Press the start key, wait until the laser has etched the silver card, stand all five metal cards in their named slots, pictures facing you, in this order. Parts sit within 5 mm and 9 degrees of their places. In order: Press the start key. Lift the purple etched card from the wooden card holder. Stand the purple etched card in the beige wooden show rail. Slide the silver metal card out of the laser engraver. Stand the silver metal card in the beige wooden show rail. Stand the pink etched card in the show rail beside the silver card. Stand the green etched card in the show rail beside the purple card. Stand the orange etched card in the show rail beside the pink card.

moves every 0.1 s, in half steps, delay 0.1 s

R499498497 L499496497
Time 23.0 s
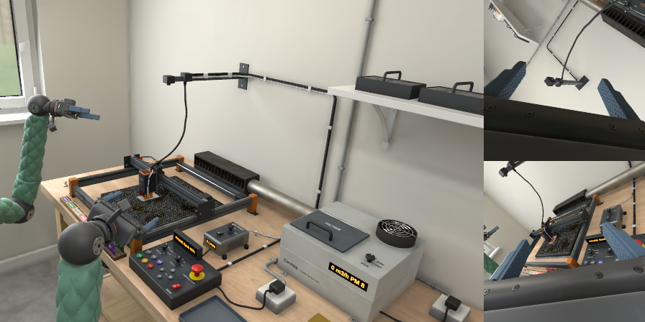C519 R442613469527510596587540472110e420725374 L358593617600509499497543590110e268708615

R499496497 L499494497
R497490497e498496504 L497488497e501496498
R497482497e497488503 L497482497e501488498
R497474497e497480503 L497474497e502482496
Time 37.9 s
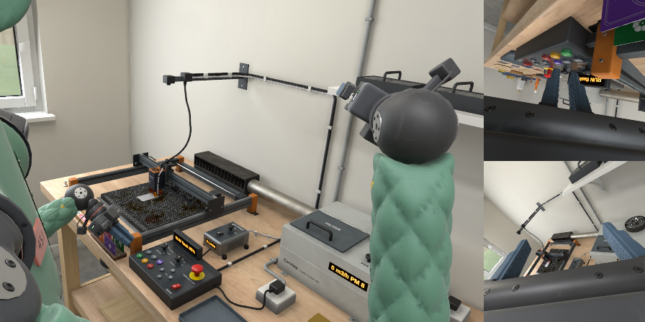C519 R559524411512510599590540485110e551637315 L421669514578560481524499597015e315671420

L426486535502538505500e456458586
L428488534502538505500e457454584
L438496532502536505500e440430594
L446506533502536505500e421402605
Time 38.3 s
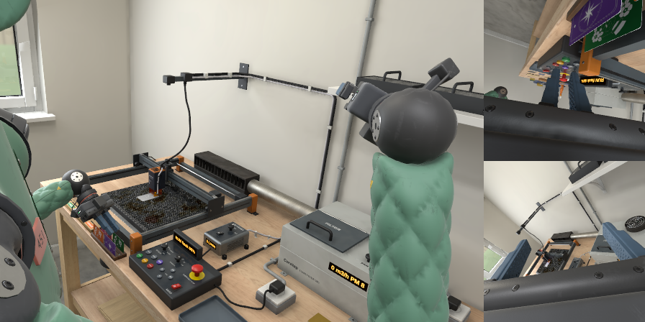C519 R559525411512510599590540485110e551637315 L404667523567562460552499586015e301657442

L462526532500536504500e438404608
L480542531501534503500e480440592
L495552517501522503500
L503554503502510501500
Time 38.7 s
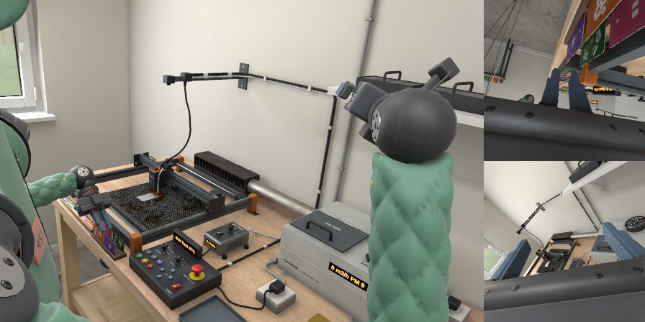C519 R559524411512510599590540485110e550637314 L398673530554564445571500570015e294644459

L505544493
L503528493502500501500
L500512496
hold
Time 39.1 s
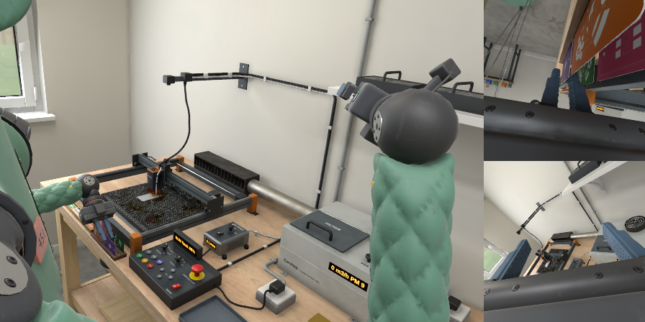C519 R559525411512510599590540485110e551637314 L399681529553564444573500569015e295645458

hold
hold
hold
hold
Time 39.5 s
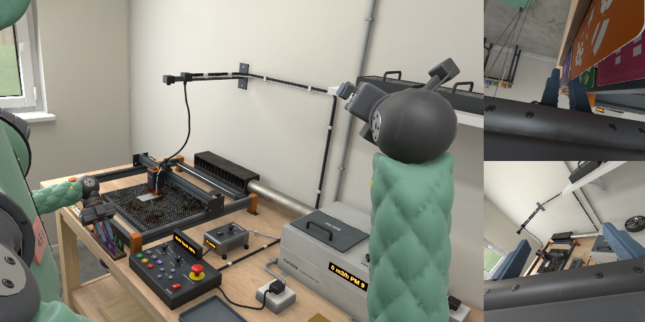C519 R559525411512510599590540485110e550637314 L399682529552565444573500569015e295645458

L498494495
L498494495
L498494495
hold
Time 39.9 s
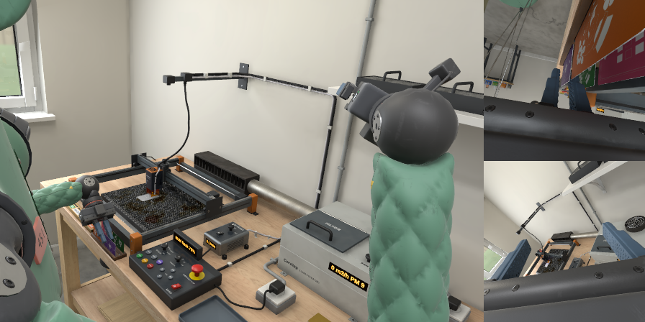C519 R559525411512510599590540485110e551637314 L399682529552565445573500569015e294645458

hold
hold
L501496498500500500485
hold
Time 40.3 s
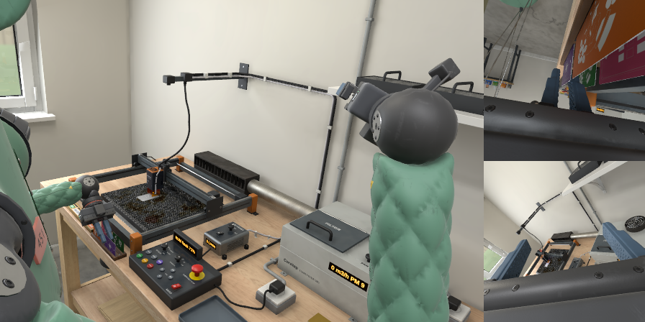C519 R559525411512510599590540485110e550637314 L399682529552565445573500569015e294645458

hold
hold
L499490497
L501472498502500501500
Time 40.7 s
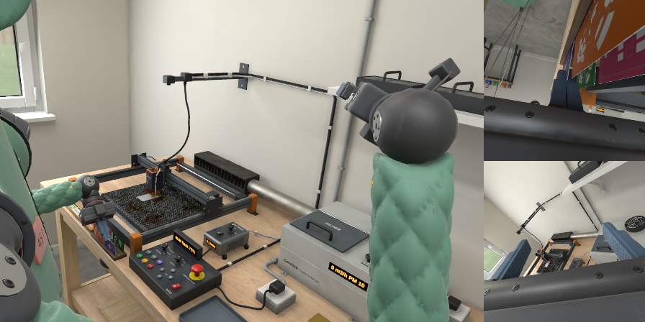C519 R559525411512510599590540485110e550637314 L399682529552565444573500569000e295645458

L505446502505500504500
L512416507509500508500
L509402519516500513500e492466549
L493406536522500520500e478438565
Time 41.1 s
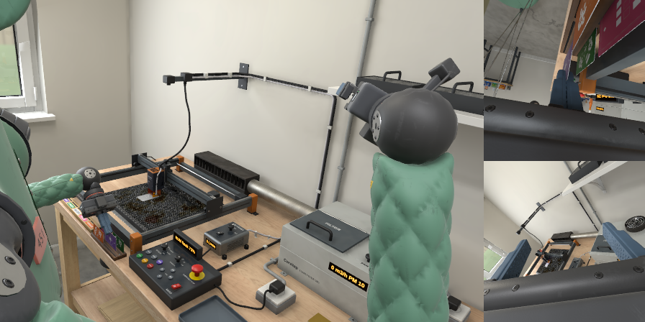C519 R559525411512510599590540485110e550637314 L400672530550568447572500569000e293642461

L471428551525500524500e461402575
L452454564526500525500e463402565
L436478572527500527500e476428546
L427494577527500527500
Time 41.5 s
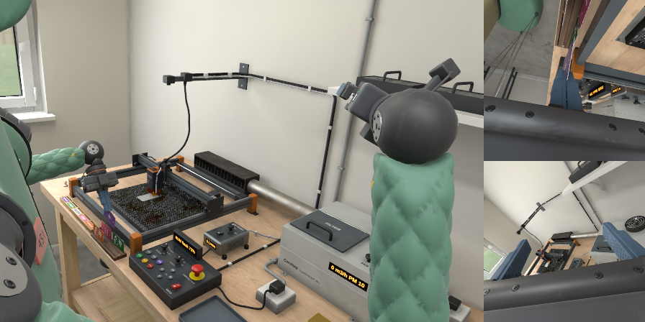C519 R559525411512510599590540485110e551637314 L394657542536585462572500569000e285623474

L424498580529500528500
L424500578529500528500
L421502581529500528500e498474521
L421500581529500528500e500480520
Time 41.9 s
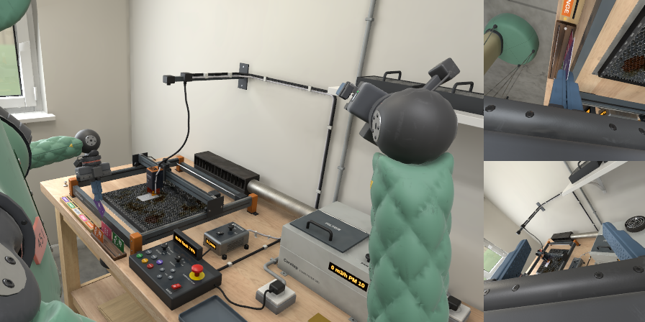C519 R559525411512510599590540485110e551637314 L378657560519596480572500569000e282614478

L421500581529500528500
L421498581529500528500
L421500581531500529500
L423502578529502528500e503486514
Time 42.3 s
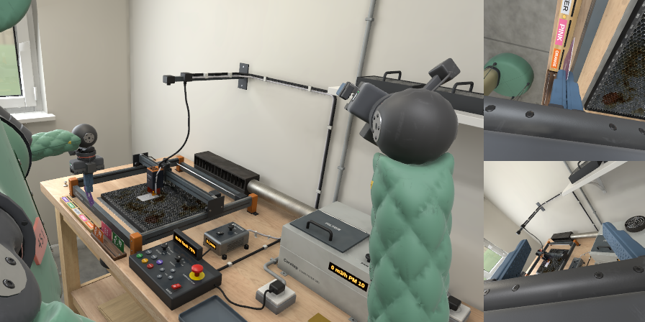C519 R559525411512510599590540485110e551637314 L363657577500600500572500569000e280608481

L423504576529502528500e507494514
L425512572529500528500e515518506
L428520569531500529500e515520506
L434530561529500528500e509508508
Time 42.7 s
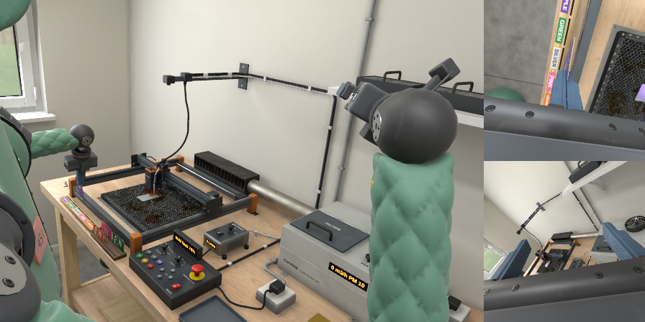C519 R559525411512510599590540485110e551637314 L349659592483597518573500569000e281608482

L438538556529500528500e503492512
L440546552529500528500e504490515
L448546545528500525500e507494514
L456540535524500521500e509498515
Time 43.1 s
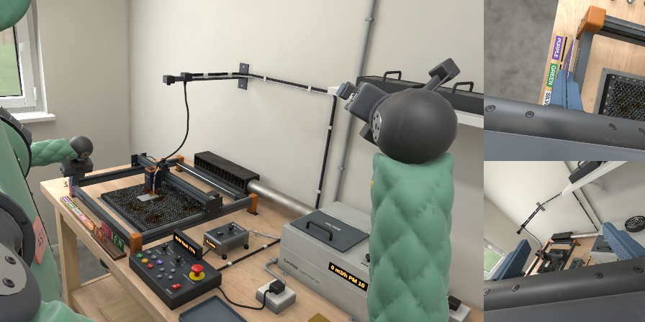C519 R559525411512510599590540485110e551637314 L335668606463584539572500569000e281608483

L468526523515500515500
L483514510509500508500
L496502500
hold
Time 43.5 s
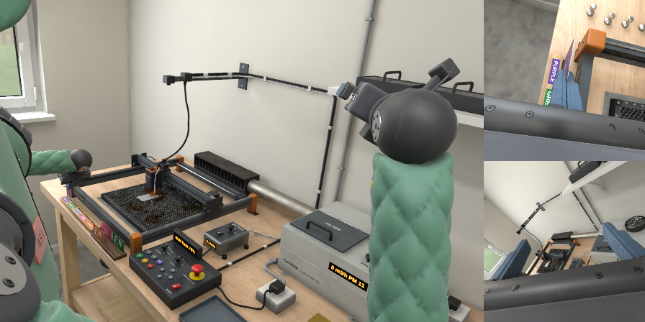C519 R559525411512510599590540485110e551637314 L330673611455576547572500569000e282608484

hold
L499496497
hold
hold
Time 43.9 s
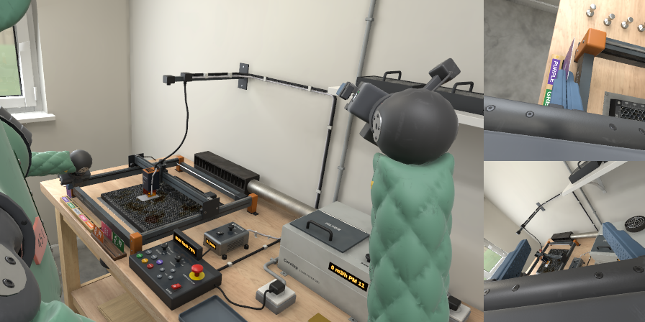C519 R559525411512510599590540485110e551637314 L330673611455576547572500569000e282608483

hold
hold
hold
hold
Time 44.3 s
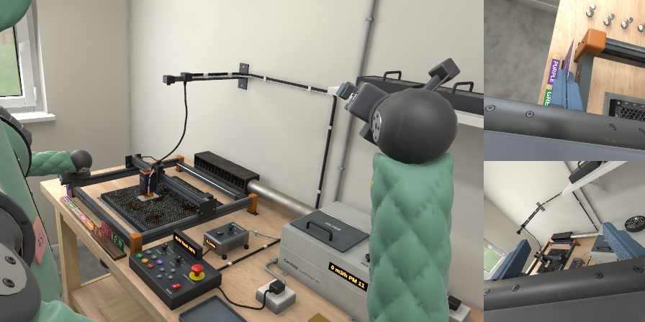C519 R559525411512510599590540485110e551637314 L330673611455576547572500569000e282608483

hold
hold
hold
hold
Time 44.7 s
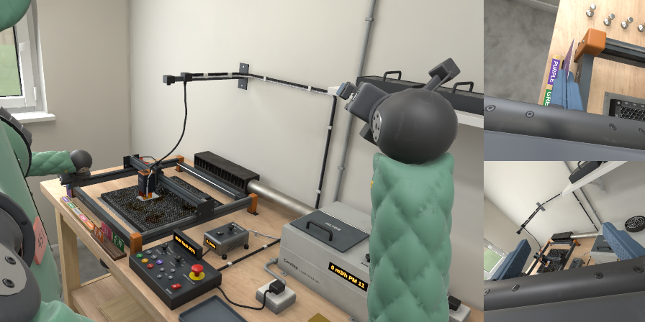C519 R559525411512510599590540485110e551637314 L330673611455576547572500569000e282608483

hold
hold
hold
hold
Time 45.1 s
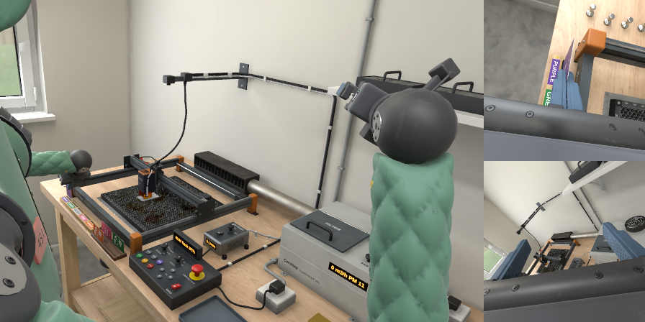C519 R559525411512510599590540485110e551637314 L330673611455576547572500569000e282608483

hold
hold
hold
hold
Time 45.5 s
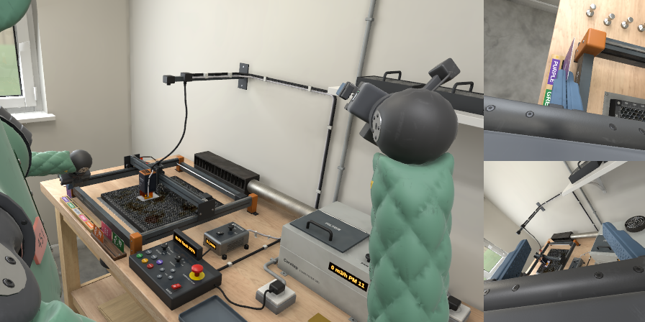C519 R559525411512510599590540485110e551637314 L330673611455576547572500569000e282608483

hold
hold
hold
hold
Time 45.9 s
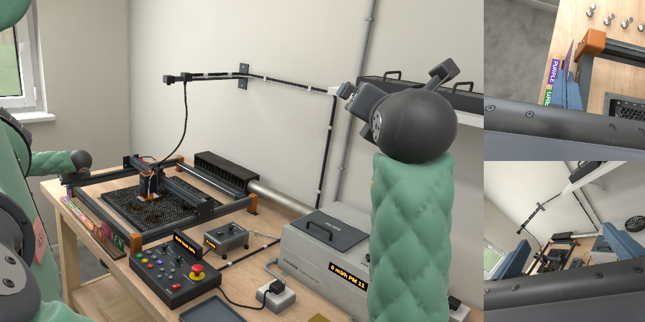C519 R559525411512510599590540485110e551637314 L330673611455576547572500569000e282608483

hold
hold
hold
hold
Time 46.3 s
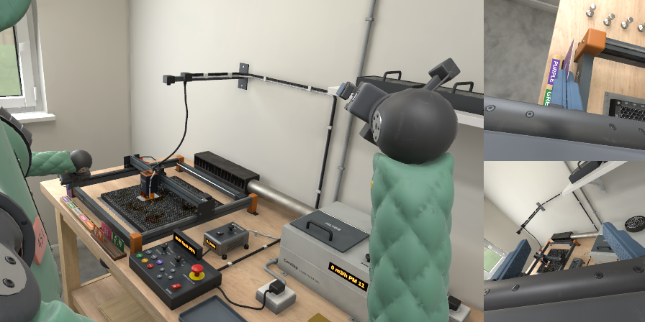C519 R559525411512510599590540485110e551637314 L330673611455576547572500569000e282608483

hold
hold
hold
hold
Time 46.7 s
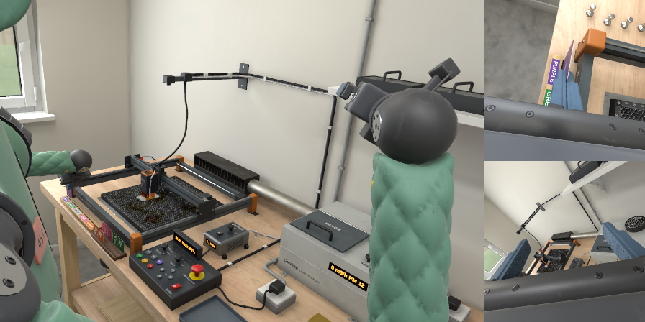C519 R559525411512510599590540485110e551637314 L330673611455576547572500569000e282608483

hold
hold
hold
hold
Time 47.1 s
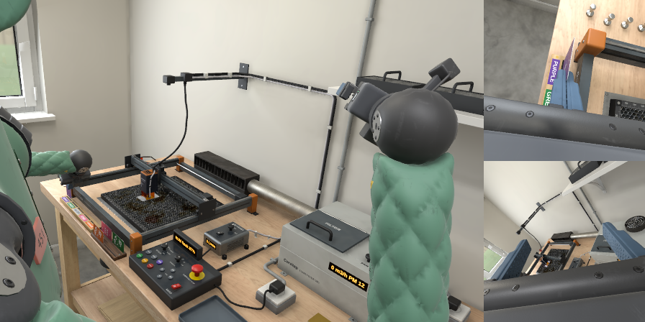C519 R559525411512510599590540485110e551637314 L330673611455576547572500569000e282608483

hold
hold
hold
hold
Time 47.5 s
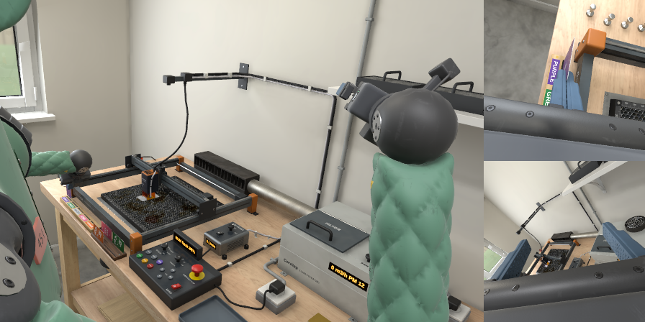C519 R559525411512510599590540485110e551637314 L330673611455576547572500569000e282608483

hold
hold
hold
hold
